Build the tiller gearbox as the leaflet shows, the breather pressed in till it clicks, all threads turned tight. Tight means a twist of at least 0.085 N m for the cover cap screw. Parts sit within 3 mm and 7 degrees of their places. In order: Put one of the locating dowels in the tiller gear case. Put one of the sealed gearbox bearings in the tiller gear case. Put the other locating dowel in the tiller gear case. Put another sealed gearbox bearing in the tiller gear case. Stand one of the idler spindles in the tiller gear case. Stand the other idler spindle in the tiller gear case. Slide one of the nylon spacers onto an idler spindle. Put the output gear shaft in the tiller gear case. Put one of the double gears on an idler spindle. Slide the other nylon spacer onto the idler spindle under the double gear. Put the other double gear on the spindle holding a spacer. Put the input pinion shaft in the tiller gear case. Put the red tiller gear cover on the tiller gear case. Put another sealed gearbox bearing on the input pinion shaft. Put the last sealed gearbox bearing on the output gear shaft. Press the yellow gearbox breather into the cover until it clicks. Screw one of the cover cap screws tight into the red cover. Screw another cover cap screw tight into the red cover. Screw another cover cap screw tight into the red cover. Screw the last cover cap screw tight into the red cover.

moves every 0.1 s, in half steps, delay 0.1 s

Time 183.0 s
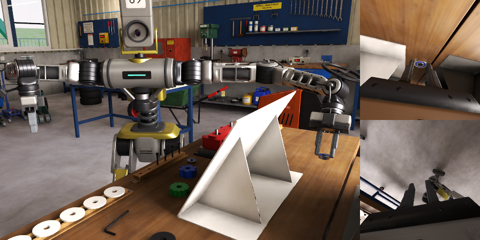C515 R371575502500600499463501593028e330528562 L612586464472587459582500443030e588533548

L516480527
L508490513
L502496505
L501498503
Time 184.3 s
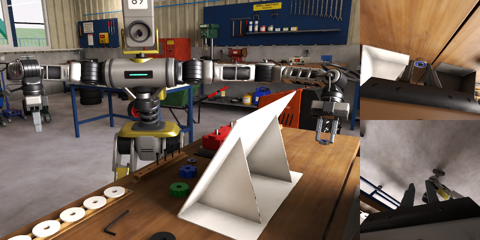C515 R375576509500600500459500591028e332528568 L621582487474587458585500447030e591533572

L501498503 B441498535
B443498534
B450499529
B461499523
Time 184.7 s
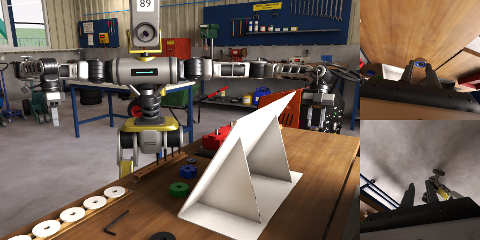C515 R383575526500600499450501586028e334528580 L630582529478587455590500456030e592534609

B475500515
R499502497 L498500493 B490500507
hold
L499502496
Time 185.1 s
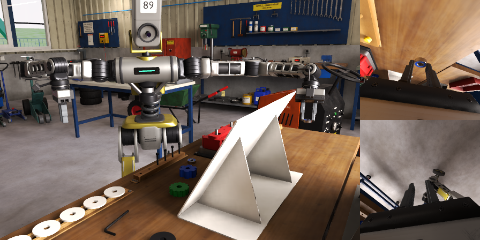C515 R386575532500600499447501585028e335528583 L632582545480587454591500459030e591533619

hold
hold
hold
hold
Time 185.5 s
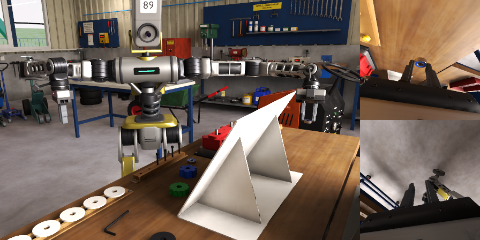C515 R386575531500600499447501585028e335528582 L632582544480587455591500459030e591533619

L483496500500504500500
L462492499500508500500
L435486498500514500500
L410482498500520500500
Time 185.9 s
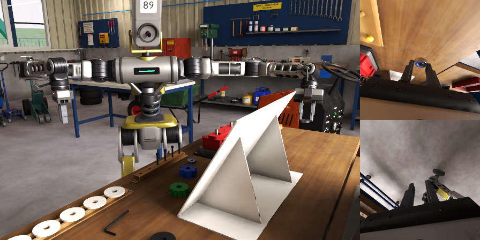C515 R386575532500600499447501585028e335528583 L627581544478587455590500455030e591535624

L396480499500522500500
L394478500499524502500
L394478500499524502500e495514521
L394478499501524503500e496514511
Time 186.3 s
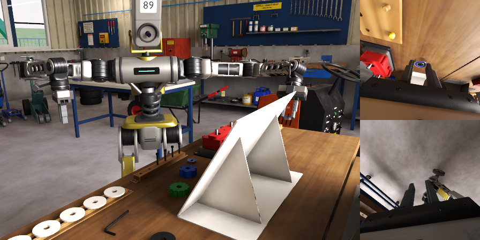C515 R386575532500600500447501585028e335528583 L605577544472587459581499441030e589538631

L393478498501524503500
L393480498499524502500
L394480500499524502500
L394478500501524503500
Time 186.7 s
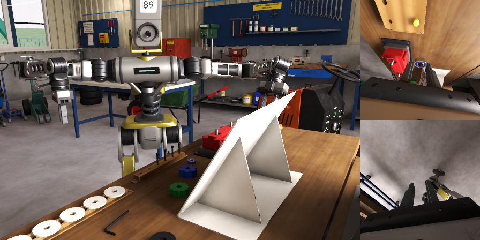C515 R386575532500600500447501585028e335528583 L582572543465587465570499428030e589538632

L394478499502524501500
L396484499500524500500
L409502499499520502500
L426524499499516502500
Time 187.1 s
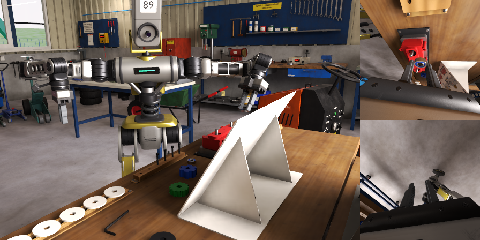C515 R386575532500600500447501585028e335528583 L560569543459587472556499417030e590536628

L458536500499510502500
L485534501e498508499
L498524499
L501512498
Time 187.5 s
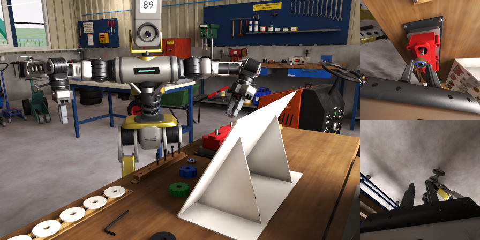C515 R386575532500600499447501585028e335528583 L552576543457586474551500414030e590537628

hold
hold
L502500501
hold
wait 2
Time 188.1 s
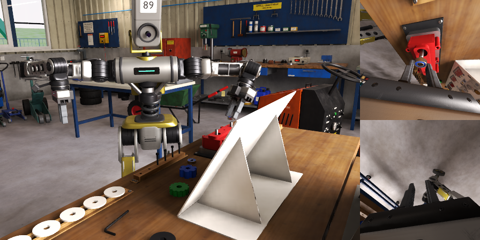C515 R386575532500600499447501585028e335528583 L552577543457586474551500414030e590537628

L500506500
L500512500501500498500
L500514500
L498510499500502500500
L500508500500506500500
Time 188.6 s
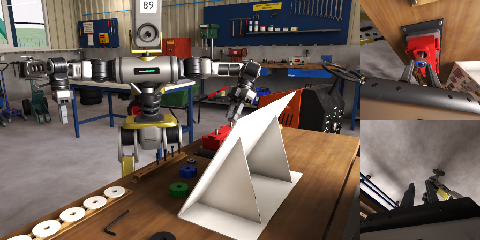C515 R386575532500600499447501585028e335528583 L552579543458587475551500414030e590536628

L500506500500512500500
L500506500500522500500
L498506499500526500500
L500506500502512501500
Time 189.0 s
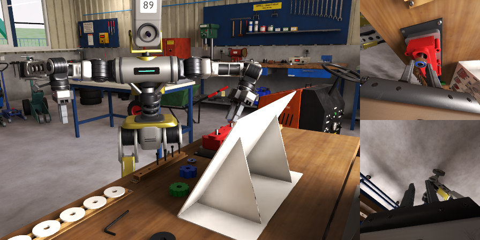C515 R386575532500600499447501585028e335528583 L552580543455587480540500409030e591535624

L500506500500494500500
L500508500500480500500
L500510500499474502500
L499510497495482507500
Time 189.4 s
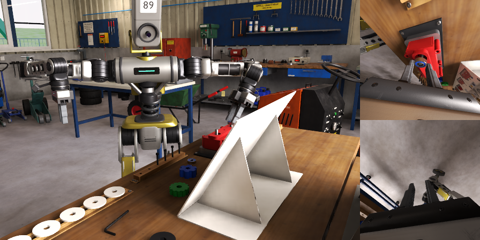C515 R386575532500600499447501585028e335528583 L552582543456587478546500411030e590536627

L499510497492492512500
L498508499495498509500
L499508502
L500506500
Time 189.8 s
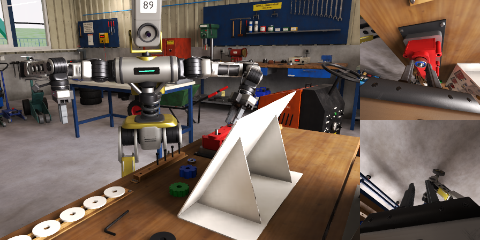C515 R386575532500600499447501585028e335528583 L552583543452583471551500414030e590537630

L504506501
L505502504
hold
L504500501501500496500
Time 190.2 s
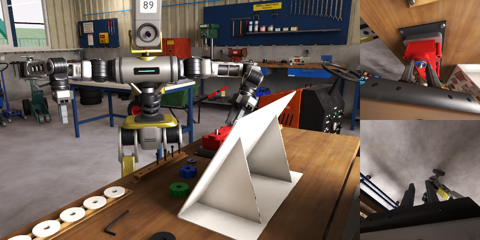C515 R386575531500600500447501585028e335528583 L552584543452583472551500414030e590537630

L502502501505500493500
L500502500505500491500
L498502499505500491500
hold
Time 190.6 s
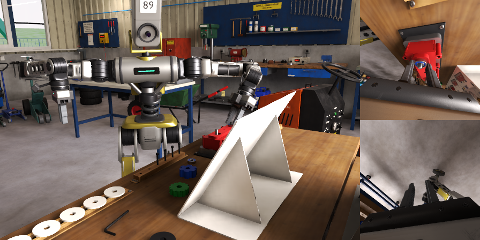C515 R386575531500600499447501585028e335528583 L552585543456586474551500414030e590536628

hold
hold
L500500500500500500511
hold
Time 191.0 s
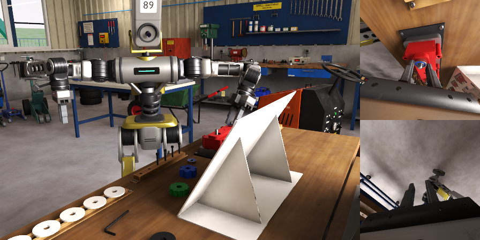C515 R386575532500600499447501585028e335528583 L552585543457587475551500414041e590536628

hold
hold
hold
hold
L499484497
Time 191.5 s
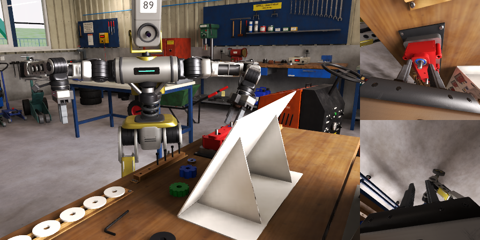C515 R386575532500600499447501585028e335528583 L552585543457587475551500414041e590536628

L493468491501502498510
L473460469503508491500
L453464447506516483500
L439478432505520479500
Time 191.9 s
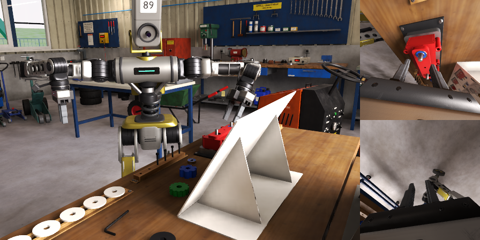C515 R386575532500600499447501585028e335528583 L547577537462590479546499411051e591532616

L433494425505522479500e486450366
L434502423506522477500
L434500423506522477500
L431502425506522477500
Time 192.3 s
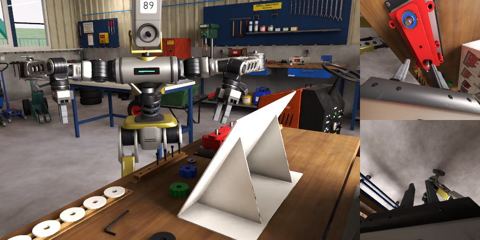C515 R386575532500600499447501585028e335528583 L535577523473596488532497405051e586522587

L432502423506522477500
L433500421506522477500
L434502423506524477500
L438520429505522479500
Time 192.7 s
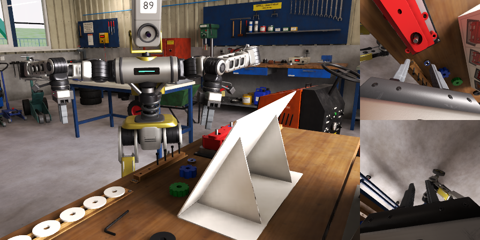C515 R386575531500600499447501585028e335528583 L520577506489599497515498401051e568516562

L446540436504518482500
L467566461502512488500
L488582485e476530479
L501572498
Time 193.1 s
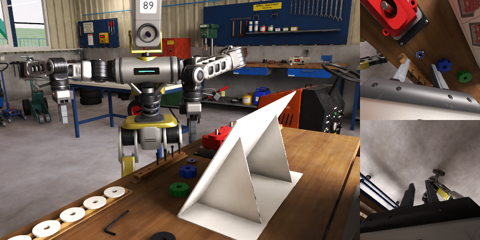C515 R386575531500600499447501585028e335528583 L511590495500600501504501400051e554521550

L503548499
L500528500
L502514501
hold
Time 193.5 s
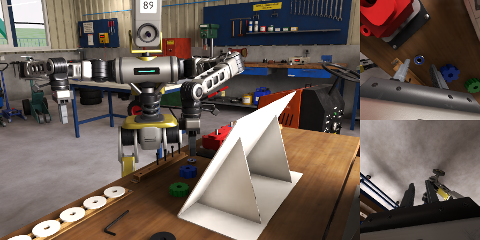C515 R386575531500600499447501585028e335528583 L511597495500600500504500400051e554524550

hold
L500500500
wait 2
L497514501
L495526502498500499500
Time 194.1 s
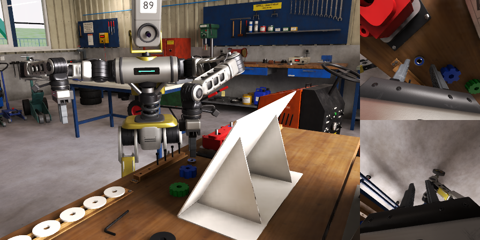C515 R386575532500600499447501585028e335528583 L511597495500600500504500400051e554524550

L497532501
L499530502
L500522500
L500510500
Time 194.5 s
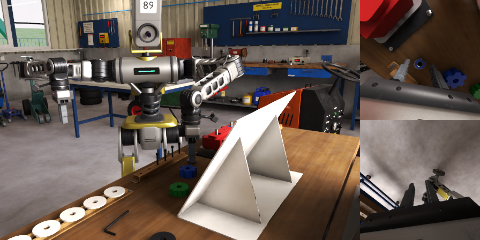C515 R386575532500600499447501585028e335528583 L510604495500600500504500400051e554527549

hold
hold
L500500500500500500460
L500500500500500500460
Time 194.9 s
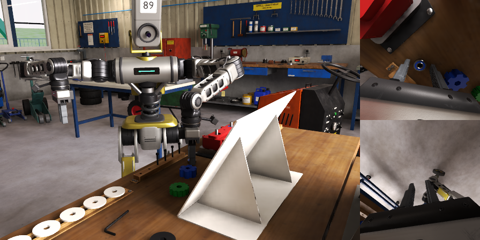C515 R386575532500600499447501585028e335528583 L510604495500600499504499400040e554527549

L500500500500500500460
hold
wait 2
L500482500
L503460503
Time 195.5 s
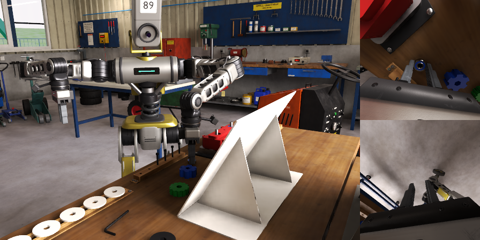C515 R386575531500600500447501585028e335528583 L510603495500600500504499400030e554527549

L517434517
L534418531
L548416545
L557424554e560460557
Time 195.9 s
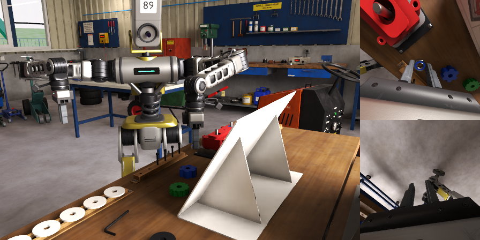C515 R386575532500600500447501585028e335528583 L517587501500600499504499400030e562519556

L564430559e560466564
L566434559e557476567
L562450558e552488567
L556472552e544498560
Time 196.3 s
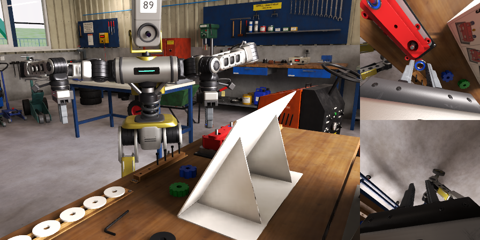C515 R386576532500600500447501585028e335528583 L532573515500600499504499400030e575514571

L537504534
L516528514
L504528501
L501516498
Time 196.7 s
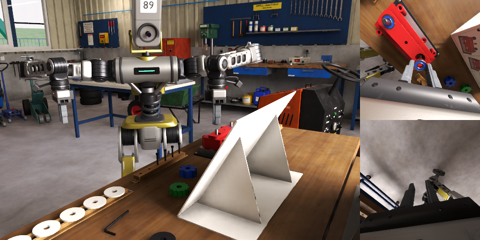C515 R386575531500600500447501585028e335528583 L535577518500600500504500400030e579516575

hold
hold
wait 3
L499506502
L499512502
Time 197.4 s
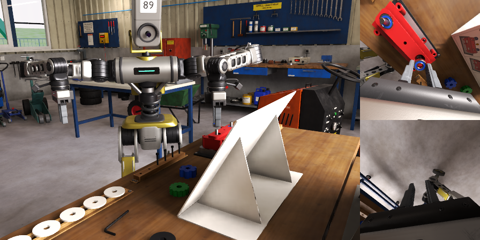C515 R386575532500600499447501585028e335528583 L535577518500600499504499400030e579516575

L500514500502500501500
L500512500502498501500
L500508500500494500500
L500506500500488500500
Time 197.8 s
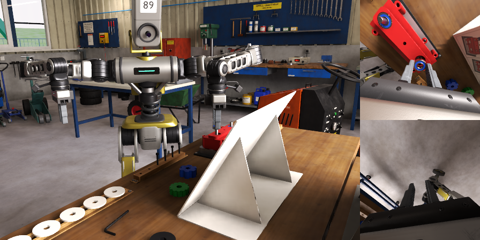C515 R386575531500600499447501585028e335528583 L535580518500600500505500400030e579517575

L500506500500478500500
L500506500500474500500
L500506500500488500500
L500506500500506500500
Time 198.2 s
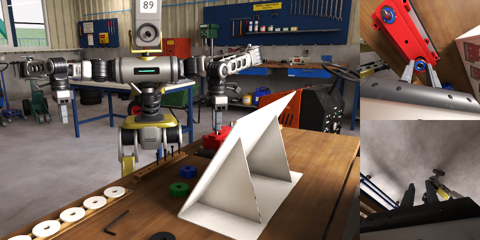C515 R386575531500600499447501585028e335528583 L535582518500600500520500402030e579517575

L500508500500520500500
L500510500499526502500
L498512499499520508500
L496510501500508513500
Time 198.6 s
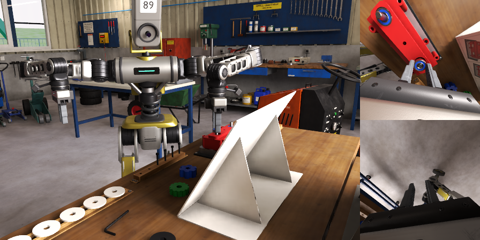C515 R386575531500600499447501585028e335528583 L535584518499600500505500400030e579519575

L497508501499500510500
L500506500
L500508500
L502508501502500501500
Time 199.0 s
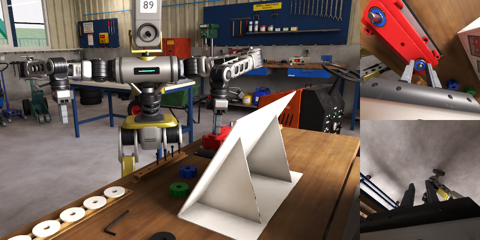C515 R386575532500600499447501585028e335528583 L535584518493600499504499400030e580520576

L504506501
L506504500
L504504499501500496500
L502502501501500492500
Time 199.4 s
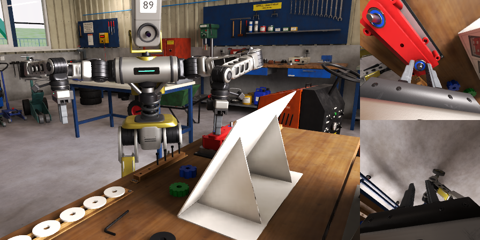C515 R386575532500600500447501585028e335528583 L535585518493600500504500400030e580520576

L500502500500500489500
L500502500499500491500
L500500500500500494500e494488494
hold
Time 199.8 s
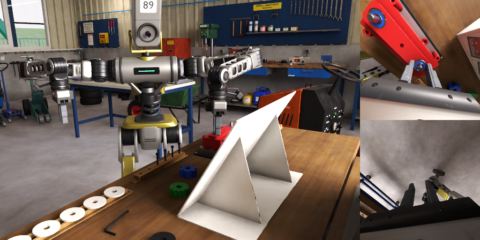C515 R386575532500600499447501585028e335528583 L535586518499600500504500400030e579519574

hold
hold
L500500500500500500512
hold
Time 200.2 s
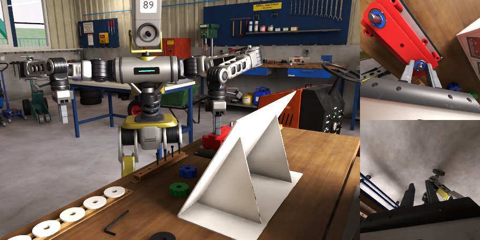C515 R386575532500600499447501585028e335528583 L535586518500600500504500400039e579518574

hold
hold
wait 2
L501484503
L508468507500500500494
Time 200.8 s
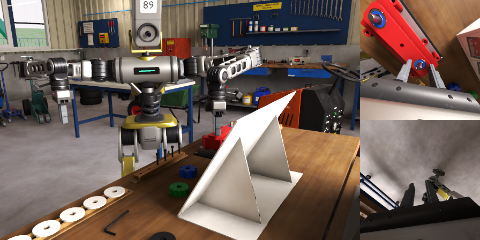C515 R386575531500600500447501585028e335528583 L535585518500600500504500400042e579518575

L530460523
L554462540
L573476551
L581492559
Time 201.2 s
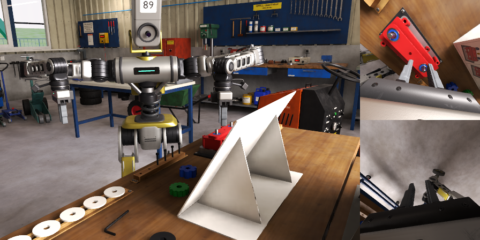C515 R386575532500600499447501585028e335528583 L546577526500600499504499400036e585519586

L584502562
L584502562
L582502561
L582502561
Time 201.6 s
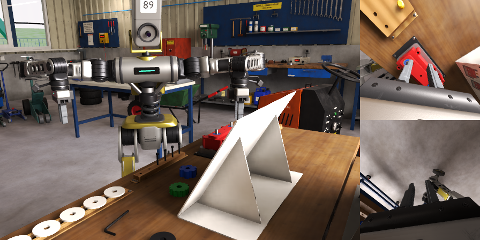C515 R386575532501600500447501585028e335528583 L564577539500600499504499400036e591527606

L584500562
L585502560
L583506559e492542569
L577514557e490542558
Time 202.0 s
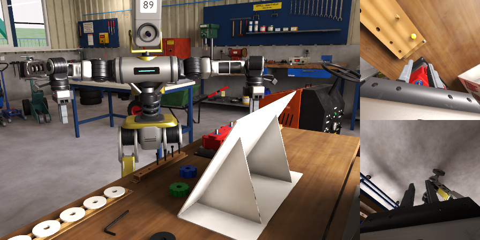C515 R386575532500600500447501585028e335528583 L582578552500600499504499400036e591535623

L559538542
L536562525
L517560512
L505542504
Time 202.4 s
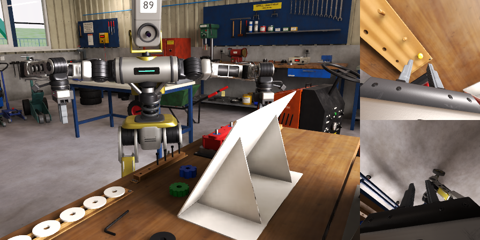C515 R386575531500600499447501585028e335528583 L590588559500600500504500400036e589540631

L500524500
L498512499
hold
hold
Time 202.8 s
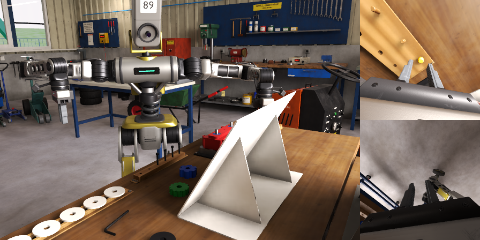C515 R386575532500600499447501585028e335528583 L590592559500600500504500400036e589540631

L500500500
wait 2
L503514499
L503526497
L501532496
L501530498500498500500
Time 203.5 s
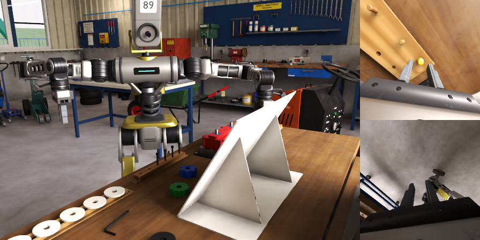C515 R386575532500600499447501585028e335528583 L591595559500600500504500400036e589540631

L501520498
L500510500
hold
L500500500
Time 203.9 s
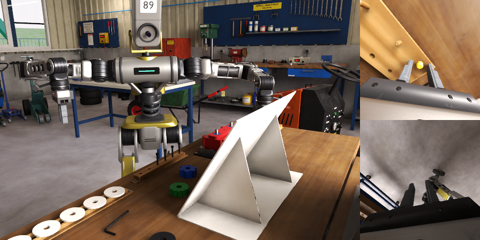C515 R386575531500600499447501585028e335528583 L591599558500600500505500400036e589539630

L500500500500500500463
hold
L500500500
hold
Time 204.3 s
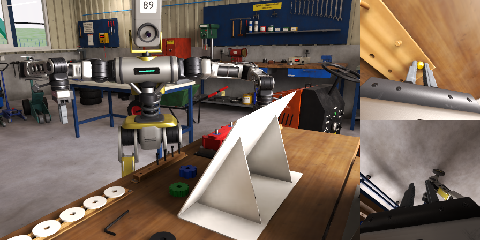C515 R386575532500600499447501585028e335528583 L591599558500600500505500400016e589539630

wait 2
L500484500
L496464499
L484440490
L467426480
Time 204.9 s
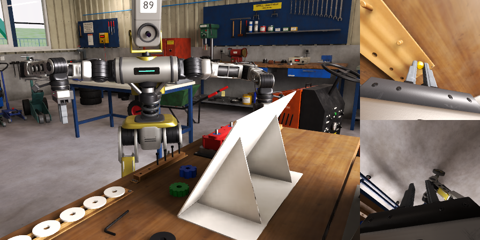C515 R386575532500600499447501585028e335528583 L590594558500600500505500400016e589539630

L442436465
L425454454
L418464450
L416466449
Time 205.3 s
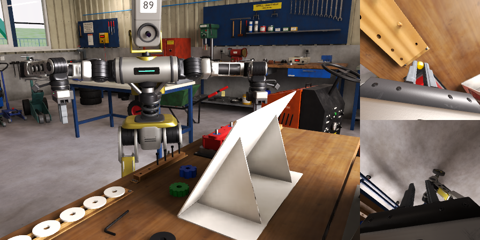C515 R386575532500600499447501585028e335528583 L577581550501600500505500400016e591533618

L416468451
L414468450e493452425
L414466448
L418470450
